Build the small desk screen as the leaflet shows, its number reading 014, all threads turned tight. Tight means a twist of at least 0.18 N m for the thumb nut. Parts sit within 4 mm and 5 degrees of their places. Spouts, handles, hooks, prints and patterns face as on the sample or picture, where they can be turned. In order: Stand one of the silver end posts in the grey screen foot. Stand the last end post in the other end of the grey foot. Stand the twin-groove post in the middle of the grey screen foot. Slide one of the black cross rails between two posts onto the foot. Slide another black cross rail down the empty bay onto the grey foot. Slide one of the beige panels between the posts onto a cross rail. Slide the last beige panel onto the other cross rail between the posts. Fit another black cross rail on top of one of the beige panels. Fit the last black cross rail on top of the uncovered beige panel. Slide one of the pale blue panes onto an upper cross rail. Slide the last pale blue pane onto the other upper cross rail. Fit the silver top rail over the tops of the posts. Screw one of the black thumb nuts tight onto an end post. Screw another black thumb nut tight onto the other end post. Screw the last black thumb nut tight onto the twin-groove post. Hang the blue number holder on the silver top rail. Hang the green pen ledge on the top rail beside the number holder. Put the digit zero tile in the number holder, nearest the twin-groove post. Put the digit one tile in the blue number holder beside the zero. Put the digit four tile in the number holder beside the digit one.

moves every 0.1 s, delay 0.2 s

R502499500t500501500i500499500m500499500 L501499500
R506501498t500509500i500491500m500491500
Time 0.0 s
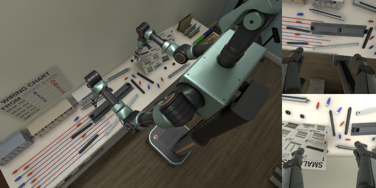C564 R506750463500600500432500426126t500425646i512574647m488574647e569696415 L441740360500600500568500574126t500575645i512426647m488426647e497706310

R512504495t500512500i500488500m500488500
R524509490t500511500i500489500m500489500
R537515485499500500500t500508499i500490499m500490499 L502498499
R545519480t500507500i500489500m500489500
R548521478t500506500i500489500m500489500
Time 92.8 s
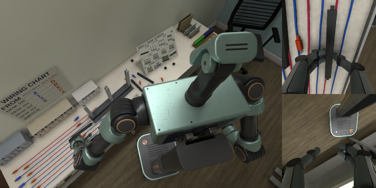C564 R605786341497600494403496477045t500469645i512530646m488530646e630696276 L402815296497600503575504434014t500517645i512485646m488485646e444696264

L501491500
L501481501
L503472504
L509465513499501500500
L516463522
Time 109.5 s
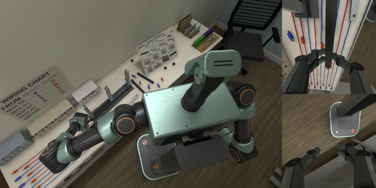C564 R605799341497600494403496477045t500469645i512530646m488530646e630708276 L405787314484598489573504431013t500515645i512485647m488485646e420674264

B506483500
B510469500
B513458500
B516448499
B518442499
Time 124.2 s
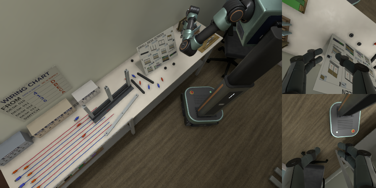C564 R756799476496600495400496498045t500469645i512530646m488530646e764708405 L596761528487599502464497407032t500525645i512476647m488476647e586717447

B538459489
B535463490
B532467491
B528470491
B525474492
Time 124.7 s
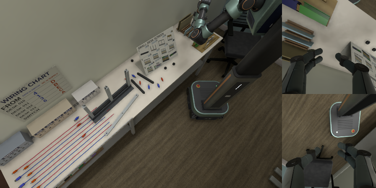C564 R779799495496600495400496502045t500469645i512530646m488530646e785708424 L621761553487599503460497408032t500525645i512476647m488476647e608717473

B521478494
B517482496
B512487497
B508492497
hold
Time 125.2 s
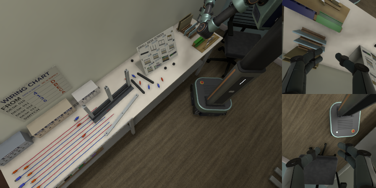C564 R791799505496600495400496504045t500469645i512530646m488530646e797708435 L635761567487599503458497409032t500525645i512476647m488476647e621717488

hold
hold
hold
hold
hold
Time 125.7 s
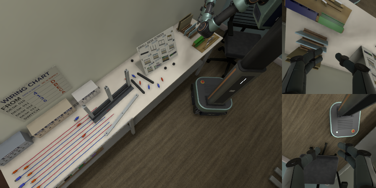C564 R793799506496600495400496504045t500469645i512530646m488530646e799708436 L636761568487599503458497409032t500525645i512476647m488476647e623717491

hold
hold
hold
L499500501500503500500t500498500i500503500m500503500
L499501504500506500500t500495500i500505500m500505500
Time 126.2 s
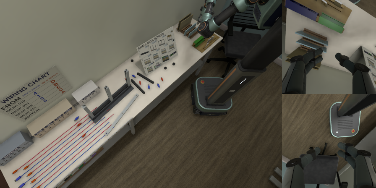C564 R793799506496600495400496504045t500469645i512530646m488530646e798708436 L636761568487599503458497409032t500525645i512476647m488476647e623717491

L498502509499511501500
L497503513499516501500t500498499i500502499m500503499
L496503515499519501500t500493498i500506498m500507498
L495504515499520501500t500498500i500502500m500502500
L496504515499520501500t500494499i500505499m500505499
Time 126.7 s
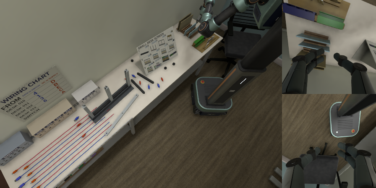C564 R793799506496600495400496504045t500469645i512530646m488530646e798708436 L635762572487599504441496419023t500521645i512480646m488481646e625718493

L496504515499520501500t500503501i500498501m500498501
L496503515499520502500t500503501
L495504515499519502500m500497501
L496504515498520501500
L496504515499520501500
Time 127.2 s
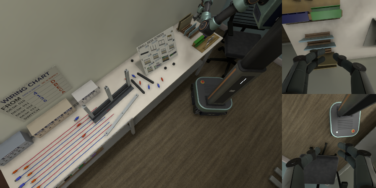C564 R793799506496600495400496504045t500469645i512530646m488530646e798708436 L632765581487599506416493446020t500519645i512482646m488482646e628720499

L496504515499520502500
L495504515499520502500
L496503515499520502500
L496503514499520502500
L496503515499520502500
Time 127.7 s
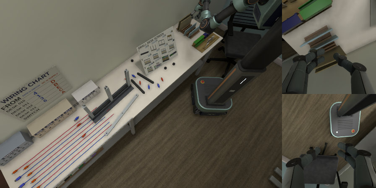C564 R793799506496600495400496504045t500469645i512530646m488530646e798708436 L630767588488599508403490476021t500520645i512481646m488482647e631720505

L495504515499520502500
L495504515499520502500
L496504514499520503500
L496503515499519503500
L496504515499520503500
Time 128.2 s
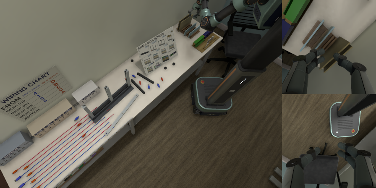C564 R793799506496600495400496504045t500469645i512530646m488530646e798708436 L627770597488599510402486516022t500520645i512481646m488482647e633720512

L496504515499520502500
L496504515499520502500
L495503514499519503500
L495503514499520503500
L496504514499519503500
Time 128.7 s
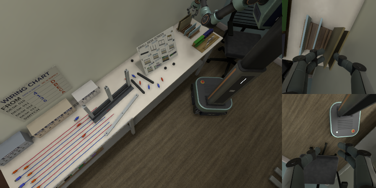C564 R793799506496600495400496504045t500469645i512530646m488530646e798708436 L625772606488598513415483549022t500520645i512481646m488482647e636720518

L497506513499517503500
L498510509499513502500
L498514505500508501500
L499513502
L500510499
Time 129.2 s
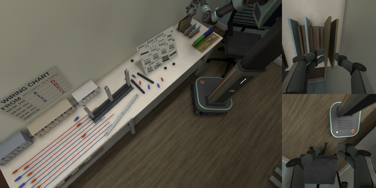C564 R793799506496600495400496504045t500469645i512530646m488530646e798708436 L623777612487598514433481572022t500520645i512481646m488482647e639718525

L500505498
hold
hold
L501499499
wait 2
L500499499
